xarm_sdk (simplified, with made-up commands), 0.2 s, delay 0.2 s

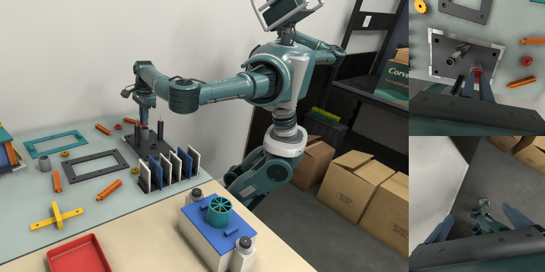R 102 -469 217, 0 0 -100, -98 -18 0, 110. L 463 323 105, 0 0 -100, 87 -50 0, 12. Base. Camera -95 1148 613, 29 -82 -49, -91 -39 11
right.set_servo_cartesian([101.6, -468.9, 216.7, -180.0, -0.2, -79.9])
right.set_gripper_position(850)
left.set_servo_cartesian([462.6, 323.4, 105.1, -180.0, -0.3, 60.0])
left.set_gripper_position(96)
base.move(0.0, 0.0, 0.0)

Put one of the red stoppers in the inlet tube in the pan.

right.set_servo_cartesian([101.5, -469.0, 216.7, -179.9, -0.2, -79.9])
left.set_servo_cartesian([462.1, 322.7, 101.1, -180.0, 0.2, 60.0])
left.set_gripper_position(0)
base.move(0.0, 0.1, 0.0)
